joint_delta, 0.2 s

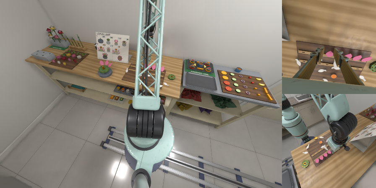R joints 76 48 94 4 46 10, 236 -772 82, 2 13 -99, -100 -1 -2, 45. Torso joints 166. Base. Camera 2 141 745, 18 -55 -81, -95 -31 0

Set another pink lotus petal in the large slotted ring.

R496497512488486514500 B500500500
